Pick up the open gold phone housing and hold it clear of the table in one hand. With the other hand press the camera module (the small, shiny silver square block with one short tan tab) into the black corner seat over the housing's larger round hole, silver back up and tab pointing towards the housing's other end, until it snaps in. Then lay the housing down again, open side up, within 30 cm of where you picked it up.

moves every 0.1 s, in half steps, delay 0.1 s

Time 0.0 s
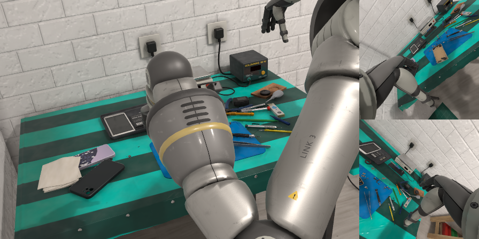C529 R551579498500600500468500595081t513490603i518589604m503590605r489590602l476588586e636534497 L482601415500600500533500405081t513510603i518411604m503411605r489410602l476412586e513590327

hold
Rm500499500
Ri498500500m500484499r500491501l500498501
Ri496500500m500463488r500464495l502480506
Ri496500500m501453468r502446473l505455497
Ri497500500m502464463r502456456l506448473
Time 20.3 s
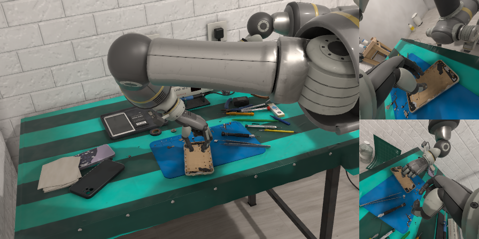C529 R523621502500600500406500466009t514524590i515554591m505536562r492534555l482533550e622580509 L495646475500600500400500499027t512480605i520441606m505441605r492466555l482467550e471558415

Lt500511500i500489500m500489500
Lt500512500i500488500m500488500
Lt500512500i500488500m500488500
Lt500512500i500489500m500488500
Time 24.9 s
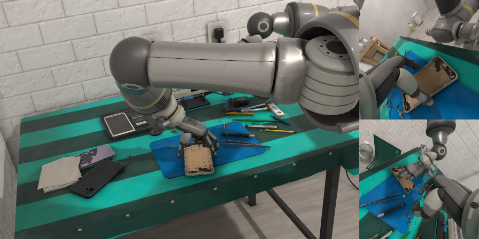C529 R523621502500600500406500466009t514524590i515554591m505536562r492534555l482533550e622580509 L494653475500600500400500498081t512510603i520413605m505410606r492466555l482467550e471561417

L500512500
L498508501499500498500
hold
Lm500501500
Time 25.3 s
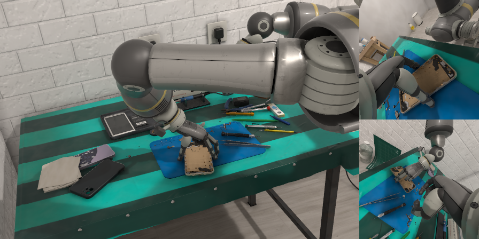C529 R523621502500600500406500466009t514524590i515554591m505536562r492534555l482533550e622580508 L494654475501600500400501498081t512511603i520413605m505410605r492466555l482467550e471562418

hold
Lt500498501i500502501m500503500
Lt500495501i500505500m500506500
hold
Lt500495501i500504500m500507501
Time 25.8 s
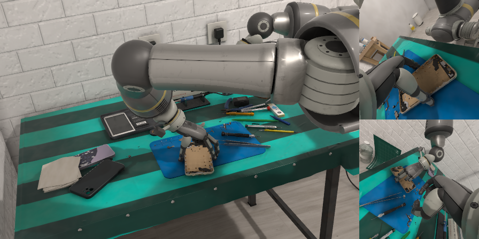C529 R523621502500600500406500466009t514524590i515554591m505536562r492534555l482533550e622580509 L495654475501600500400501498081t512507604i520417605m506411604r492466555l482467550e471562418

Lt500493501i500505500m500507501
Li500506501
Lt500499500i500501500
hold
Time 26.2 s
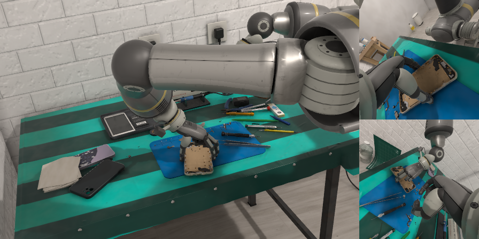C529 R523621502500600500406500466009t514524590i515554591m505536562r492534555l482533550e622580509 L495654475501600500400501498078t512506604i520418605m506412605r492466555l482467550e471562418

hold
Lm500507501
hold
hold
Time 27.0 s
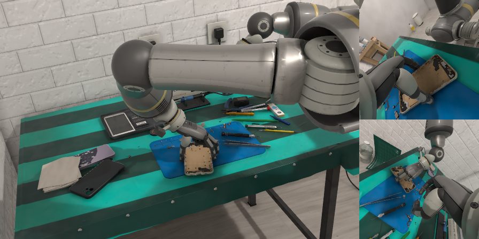C529 R523621502500600500406500466009t514524590i515554591m505536562r492534555l482533550e622580509 L495654475501600500400501498077t512505604i520418605m506413605r492466555l482467550e471562418

Lt501486502i499509501m500509501
Ll501500498
L499504498r500500498l501500498
Li499510501r500500498
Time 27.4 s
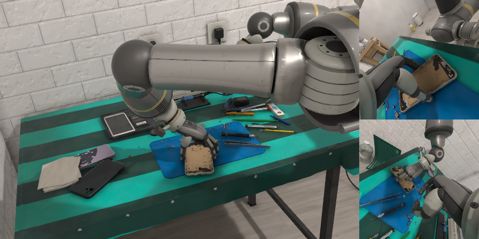C529 R523621502500600500406500466009t514524590i515554591m505536562r492534555l482533550e622580509 L495654475501600500400501498074t512503605i520417605m506415605r492466552l483467547e471562418

Lr500500498l500500498
hold
Lr500500498l500500498
Lt501484501i499512501m500508500r500500498
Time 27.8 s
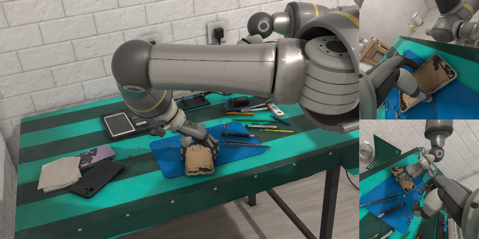C529 R523621502500600500406500466009t514524590i515554591m505536562r492534555l482533550e622580509 L495654475501600500400501498074t512503605i520418605m506415605r492466550l483467545e471562418

L496504498501500504500t502475500i499516501m500512500l500499499
Lt502471500i499518501m500514500r499499499l500499499
L494504499t502471499i499520501m500515500r499499499
Ll500499499
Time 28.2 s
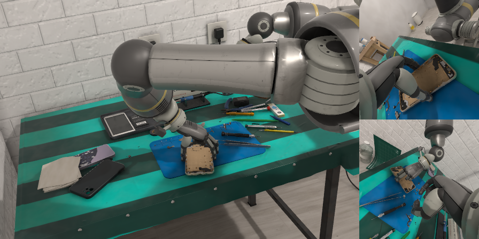C529 R523621502500600500406500466009t514524590i515554591m505536562r492534555l482533550e622580509 L495654475500600500400500498073t512502605i520417605m506416605r492466548l482466544e471562418

Lr500499499
hold
hold
L496500498
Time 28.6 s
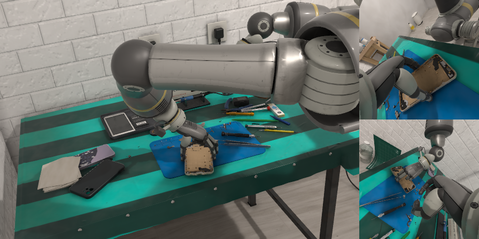C529 R523621502500600500406500466009t514524590i515554591m505536562r492534555l482533550e622580509 L494654475500600500400500498072t512502605i520417605m506416605r492465548l482466543e471562418

L498496497
L499490498
L500484500
L500478500498502501500
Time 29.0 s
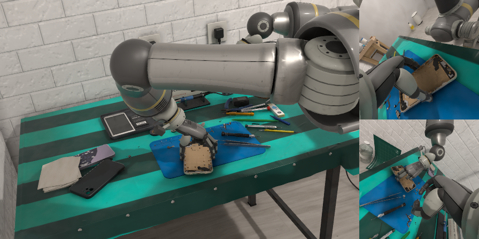C529 R523621502500600500406500466009t514524590i515554591m505536562r492534555l482533550e622580509 L494652475499600500400499498072t512503605i520418605m506417605r492465548l482466543e471561417

L500474500
L500474500
L500474500
L500484500
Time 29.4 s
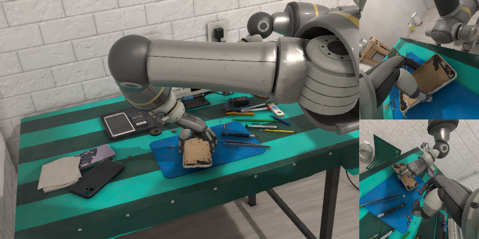C529 R523621502500600500406500466009t514524590i515554591m505536562r492534555l482533550e622579509 L494646475499600500400499499072t512503605i520418605m506417605r492465548l482466543e471558415

hold
hold
hold
L500498500t503471499m499512500r500499499l500499499
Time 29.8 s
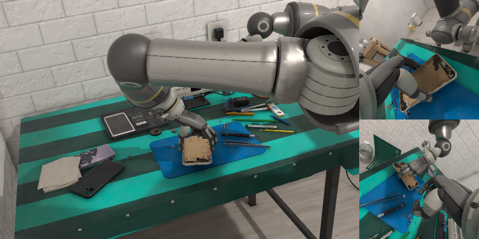C529 R523621502500600500406500466009t514524590i515554591m505536562r492534555l482533550e622580509 L494646475499600500400499499072t512503605i520418605m506417605r492465548l482466543e471558415

R500506500
R500510500e501510504 L500500500e499500498
Re500508507
R501500502 L501502502
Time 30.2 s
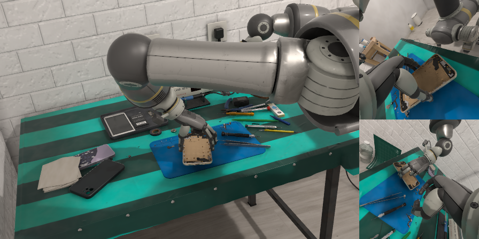C529 R523623502500600499406500466009t514524590i515554591m505536562r492534555l482533550e622581509 L494646475499600499400499499072t513503604i520418605m505417605r492464547l482465542e471558415

hold
hold
hold
hold
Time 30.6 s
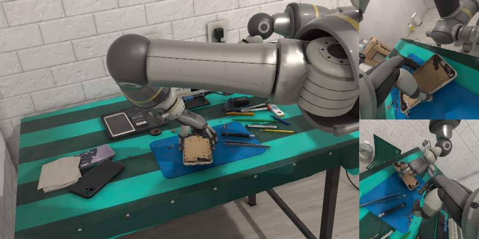C529 R523622502500600500406500466009t514524590i515554591m505536562r492534555l482533550e622581509 L494646475499600500400499499072t513503604i520418605m505417605r492464547l482465542e470558415

R481510494500490500500t500498500i500502500 L485478496500498500500
R464520486500478500500 L469454490502494499500
R457530484500470500500 L451446483502492499500
R463536489500468500500 L443450478502492499500
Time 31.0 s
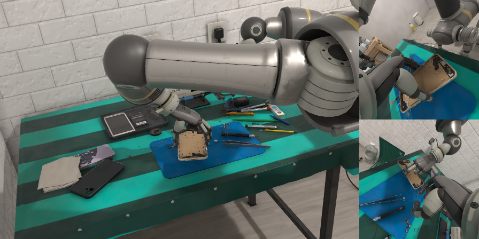C529 R517626500500600499412500453011t514523590i515556591m505536562r492534555l482533550e614584506 L488638473500600500400500496072t513503604i520418605m505417605r492464547l482465542e470557408

R470540492500468500500e447512473 L440460481500492500500t501471499m500512500
R477542492500468500500e450504474 L440472481500494500500
R484544494501470502500e457508474 L447484483500496500500
R488546496501472502500e461518471 L456490487500496500500
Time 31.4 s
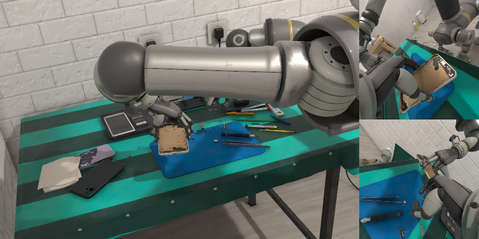C529 R512636498500600499426499432012t514523590i515556591m505536562r492534555l482533550e604586500 L475632468500600501400500491072t513503604i520418605m506417605r492464547l482465542e469557401

R493544497502476499500 L475496493
R496540498500482500500 L490500497
R500524500 L500500500
R500510500500498500500
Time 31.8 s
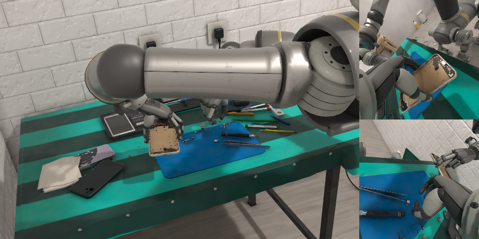C529 R511642498500600499434499425012t514523590i515556591m505536562r492534555l482533550e598590496 L473631468500600501401500490072t513503604i520418605m506417605r492464547l482465542e469557400

Lt500471499
hold
hold
hold
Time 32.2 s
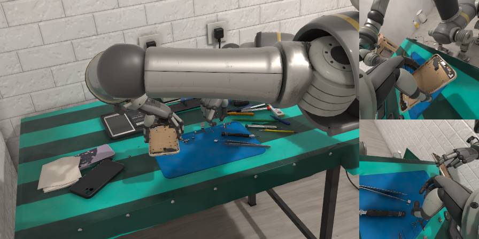C529 R511642498500600499434500425012t514523590i515556591m505536562r492534555l482533550e598590495 L473631468500600501401500490072t512503604i520418605m506417605r492464547l482465542e469557400

R501498502
hold
hold
hold
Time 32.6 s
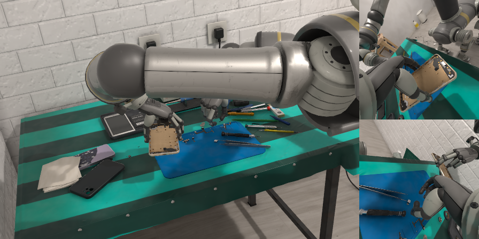C529 R511642498500600500434500425012t514523590i515556591m505536562r492534555l482533550e598590496 L473631468500600501401500490072t511503604i520418605m506417605r492464547l482465542e469557400

hold
hold
hold
Lt503471500i498520501
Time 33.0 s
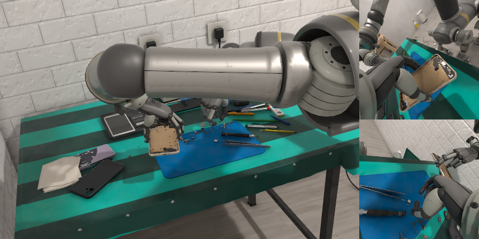C529 R511642498500600500434500425012t514523590i515556591m505536562r492534555l482533550e598590496 L473631468500600501401500490072t511503604i520418605m506417605r492464547l482465542e469557400

hold
hold
R494510499503488505500
R489520495507474510500
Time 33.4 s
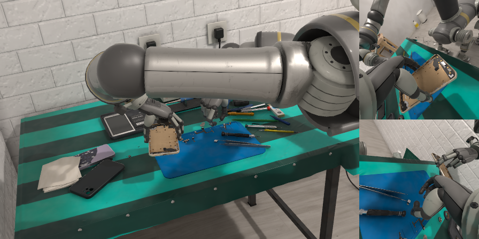C529 R511643498499600500436499423012t514523590i515556591m505536562r492534555l482533550e597590495 L473631468500600501401500490072t512504604i520419605m505418605r492464547l482465542e469557400

R490524492508468511500
R494522495508466511500
R496518498506468513500
R496514498505472511500
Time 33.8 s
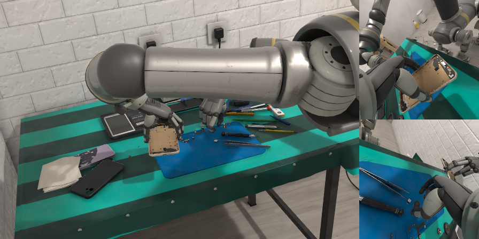C529 R509647497489599504457499410012t514523590i515556591m505536562r492534555l482533550e592592490 L473631468500600501401500490072t512504604i520419605m505418605r492464547l482465542e469557400

R499512498506478508500
R500510497505482507500
R500506500
R500502500
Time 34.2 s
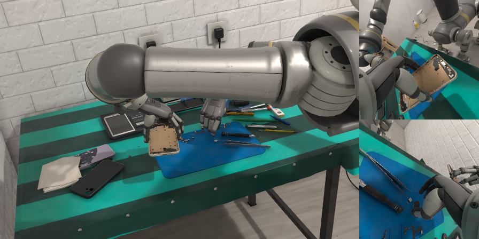C529 R509650497484599505469500405012t514523590i515556591m505536562r492534555l482533550e590592488 L473631468500600501401500490072t512504604i520419605m505418605r492464547l482465542e469557400

R500500500
hold
hold
hold
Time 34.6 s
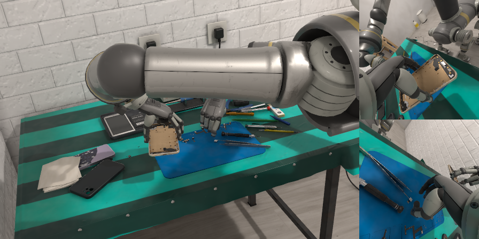C529 R509650497484599505469500405012t514523590i515556591m505536562r492534555l482533550e590592488 L473631468500600501401500490072t512504604i520419605m505418605r492464547l482465542e469557400

hold
hold
R500510500
R497520500
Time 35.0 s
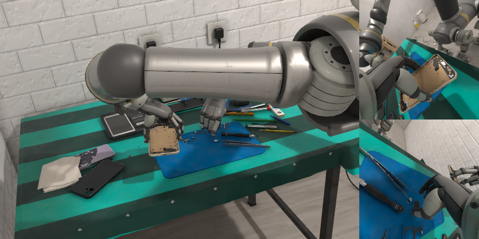C529 R509650497484599505469500405012t514523590i515556591m505536562r492534555l482533550e590593488 L473631468500600501401500490072t512504604i520419605m505418605r492464547l482465542e469557400

R497524500501500502500
R500524500
R503522500
R502518499
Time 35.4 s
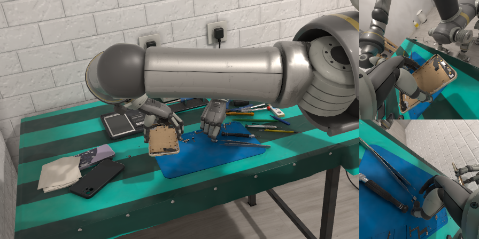C529 R509656497483598506469500405012t514523590i515556591m505536562r492534555l482533550e588595485 L473631468500600501401500490072t512504604i520419605m505418605r492464547l482465542e469557400

R500512500
R500508500
R500506500
hold
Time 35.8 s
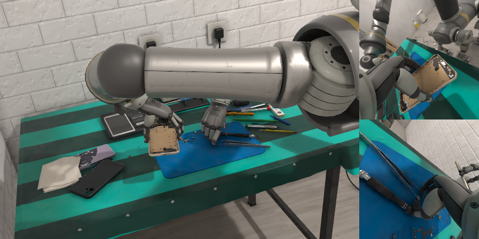C529 R508657497483598506469500405011t514523590i515556591m505536562r492534555l482533550e587595484 L473631468500600501401500490072t512504604i520419605m505418605r492464547l482465542e469557400

hold
Rt500501500i500499500
Rt500505500i500496500
hold
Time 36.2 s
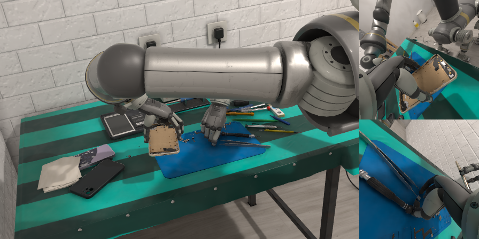C529 R508657497483598506469500405008t514525590i515554591m505536562r492534555l482533550e587595484 L473631468500600501401500490072t512504604i520419605m505418605r492464547l482465542e469557400

Ri500496500
Ri500496500
Rt500501500i500496500
Rt500501500i500496500
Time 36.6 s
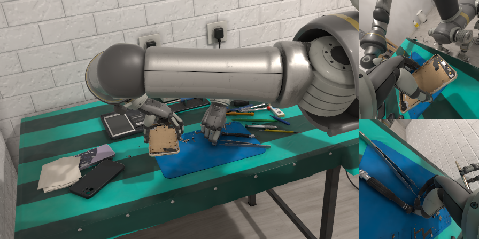C529 R508657497483598506469500405004t514528590i515551591m505536562r492534555l482533550e587595484 L473631468500600501401500490072t512504604i520419605m505418605r492464547l482465542e469557400

Rt500502500i500501500
Rt500503500
Rt500503500 Lt501470500i499518501m500510500
Rt500503500
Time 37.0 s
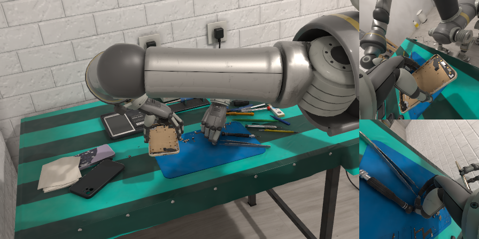C529 R509657497483598506469500405001t514531590i515552591m505536562r492534555l482533550e587595484 L473631468500600501401500490072t512504604i520419605m505418605r492464547l482465542e469557400

Rt500503500
Rt500503500
Rt500503500
Rt500498500
